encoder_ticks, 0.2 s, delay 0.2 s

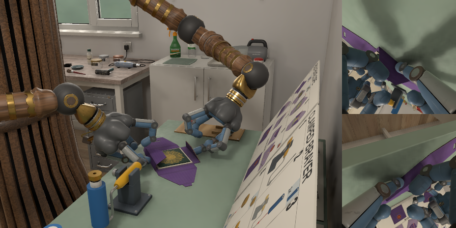R joints 87 51 -131 127 28 -46 12, 512 -98 14, 46 50 -73, 50 54 68, 14, tips 0 0 178, 34 0 133, 0 34 132, -34 0 132. L joints 32 56 -89 71 100 -83 -97, 618 18 18, -45 -50 -74, 50 55 -67, 18, tips 0 3 180, 34 0 132, 0 -34 132, -34 0 132. Torso joints 416. Base. Camera 1005 -827 475, -46 82 -35, 88 48 -2
3038,2623,556,3489,2362,1525,2180,14,0,0,178,34,0,133,0,34,132,-34,0,132,2407,2685,1034,2850,3185,1106,940,18,0,3,180,34,0,132,0,-34,132,-34,0,132,416,0,0,2048

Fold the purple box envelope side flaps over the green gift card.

3035,2621,557,3487,2362,1525,2180,17,0,-2,180,34,0,132,0,34,133,-34,0,132,2406,2681,1041,2843,3198,1097,933,16,0,1,179,34,0,132,0,-35,132,-34,0,132,416,0,0,2048
